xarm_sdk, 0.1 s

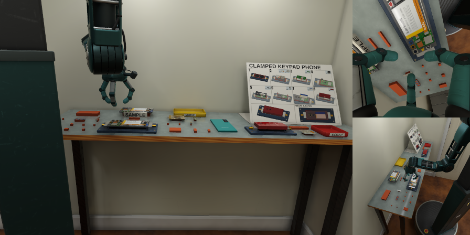R 234 288 96, 0 0 -100, -99 11 0, 56, tips 0 -37 141, 31 18 141, -31 18 141. Base. Camera -163 -530 296, 64 72 -28, 75 -66 3
arm.set_servo_cartesian([234.1, 287.5, 96.0, -179.7, -0.2, -96.4])
arm.set_gripper_position(321)
arm.move_thumb(0.0, -36.7, 141.1)
arm.move_index(31.1, 18.0, 140.8)
arm.move_middle(-31.1, 17.9, 140.8)
base.move(0.0, 0.0, 0.0)

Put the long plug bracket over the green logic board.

arm.set_servo_cartesian([224.2, 333.7, 79.8, -180.1, 0.1, -111.1])
arm.set_gripper_position(326)
arm.move_thumb(0.0, -36.7, 140.9)
arm.move_index(31.8, 18.4, 140.8)
arm.move_middle(-32.1, 18.5, 140.8)
